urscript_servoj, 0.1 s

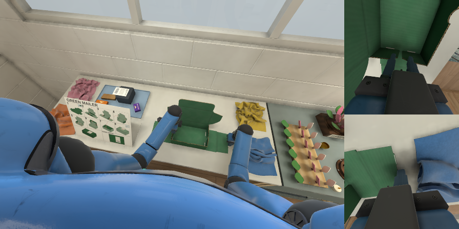R joints 13 7 77 0 -84 -15, 464 -305 12, 0 0 -100, 3 -100 0, 0. L joints -19 6 90 0 -97 -69, 452 86 80, 0 1 -100, -100 -3 0, 33. Torso joints 756. Base. Head 13 60. Camera 93 13 905, 49 12 -86, 23 -97 0
servoj([0.2237, 0.1247, 1.3435, -0.0040, -1.4645, -0.2552]) # right
rq_move(255) # right
servoj([-0.3328, 0.1073, 1.5781, -0.0021, -1.6909, -1.2080]) # left
rq_move(165) # left
set_torso([0.756])
set_base([0.000, 0.000, 0.0000])
set_head([0.2348, 1.0454])

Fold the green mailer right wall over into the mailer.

servoj([0.2284, 0.1193, 1.3893, 0.0259, -1.5144, -0.2618]) # right
servoj([-0.3308, 0.1065, 1.5618, 0.0014, -1.6807, -1.2090]) # left
rq_move(160) # left
set_base([0.000, 0.000, 0.0006])
set_head([0.2323, 1.0454])
